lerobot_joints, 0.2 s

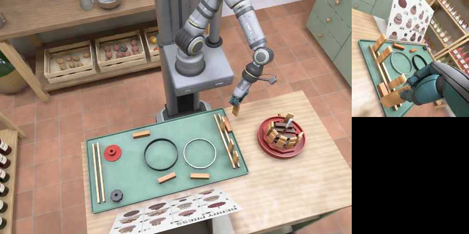R joints -113 31 -83 122 -8 59 100, 364 125 168, 0 -1 -100, 42 -91 0, 3, tips 13 33 105, 18 49 106, 4 49 105. Torso joints 586. Base. Camera 942 -228 1128, -51 8 -85, 24 97 -5
{"j1.pos": -113.3, "j2.pos": 30.6, "j3.pos": -82.7, "j4.pos": 121.7, "j5.pos": -7.8, "j6.pos": 58.6, "j7.pos": 99.9, "grip.pos": 4, "thumb_x.pos": 13.0, "thumb_y.pos": 33.1, "thumb_z.pos": 104.6, "index_x.pos": 18.0, "index_y.pos": 49.3, "index_z.pos": 105.6, "middle_x.pos": 3.6, "middle_y.pos": 48.8, "middle_z.pos": 104.9, "t1.pos": 585.5, "forward.pos": 0.0, "left.pos": 0.0, "turn_left.pos": 0.0}

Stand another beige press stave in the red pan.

{"j1.pos": -113.2, "j2.pos": 29.5, "j3.pos": -79.5, "j4.pos": 119.2, "j5.pos": -10.2, "j6.pos": 54.5, "j7.pos": 94.4, "grip.pos": 0, "thumb_x.pos": 12.7, "thumb_y.pos": 44.7, "thumb_z.pos": 100.5, "index_x.pos": 17.4, "index_y.pos": 42.7, "index_z.pos": 103.0, "middle_x.pos": 3.5, "middle_y.pos": 43.8, "middle_z.pos": 102.8, "t1.pos": 585.5, "forward.pos": -0.1, "left.pos": -0.2, "turn_left.pos": 0.0}
